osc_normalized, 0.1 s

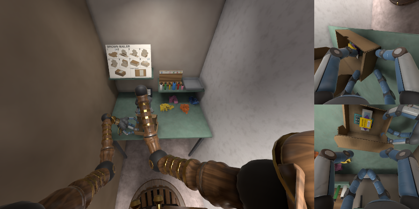R 731 6 273, 34 -4 -94, 74 63 24, 61, tips 0 -65 179, 65 0 178, 0 16 172, -12 -1 172. L 669 126 58, -2 -73 -69, -68 51 -53, 80, tips 0 50 179, 50 0 179, -6 -50 180, -50 0 179. Base. Head -8 47. Camera 117 -10 972, 67 -10 -74, -14 -99 0

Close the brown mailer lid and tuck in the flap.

[-0.003, 0.000, 0.002, 0.000, 0.000, 0.000, 0.37, 0.000, 0.000, 0.000, 0.000, 0.000, 0.000, 0.000, 0.000, 0.000, 0.000, 0.000, 0.000, 0.025, 0.054, 0.036, 0.021, -0.012, -0.070, 0.19, 0.000, 0.000, 0.000, 0.000, 0.000, 0.000, 0.000, 0.000, 0.000, 0.000, 0.000, 0.000, 0.000, 0.000, 0.000, 0.000, 0.000]
